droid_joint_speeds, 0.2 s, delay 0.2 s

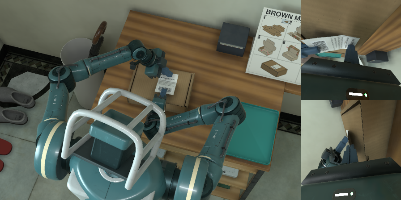R joints 81 12 -123 115 1 -96 31, 467 -13 99, 94 5 -34, -34 -2 -94, 0. L joints 71 22 -79 74 91 -57 -43, 559 -9 91, 12 -57 -81, 99 7 10, 0. Torso joints 333. Base. Camera -292 -230 1613, 42 15 -89, 28 -96 -3

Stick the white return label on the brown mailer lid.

[0.00, 0.00, 0.00, 0.00, 0.00, 0.00, 0.00, 0.89, 0.00, 0.00, 0.00, 0.00, 0.00, 0.00, 0.00, 1.00, 0.000, 0.000, 0.000, 0.00]
